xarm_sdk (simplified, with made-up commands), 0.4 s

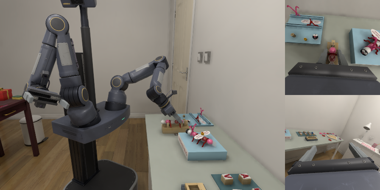R 174 -396 277, 95 -31 -7, -25 -87 42, 110. L 536 118 80, 60 32 -74, 46 -89 -1, 33. Base. Camera 710 -710 442, -43 86 -25, 89 45 0
right.set_servo_cartesian([173.8, -395.8, 277.2, 99.6, -64.7, 63.2])
right.set_gripper_position(850)
left.set_servo_cartesian([535.5, 117.7, 79.8, -179.6, -42.5, 27.2])
left.set_gripper_position(254)
base.move(0.0, 0.0, 0.0)

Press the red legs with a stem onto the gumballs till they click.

right.set_servo_cartesian([173.8, -395.8, 277.0, 99.5, -64.7, 63.3])
left.set_servo_cartesian([537.9, 124.1, 101.1, -179.5, -42.4, 24.0])
